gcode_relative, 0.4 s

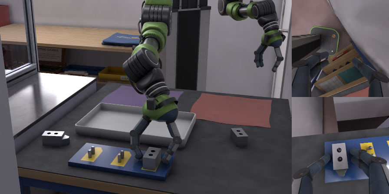R 669 -607 37, 36 -40 -84, -72 -69 2, 51, tips 0 -34 146, 12 33 147, -12 34 147. L 278 168 69, -3 -6 -100, 100 6 -3, 57, tips 0 38 146, 12 -36 146, -12 -36 146. Base. Camera 1398 -1026 493, -82 45 -34, 48 88 0

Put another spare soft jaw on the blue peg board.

T1 G91 G1 X-8.8 Y-6.6 Z31.8 A0.5 B0.9 C-3.0 S50.5
T2 G91 G1 X0.0 Y0.0 Z0.0 A0.0 B0.0 C0.0 S57.6
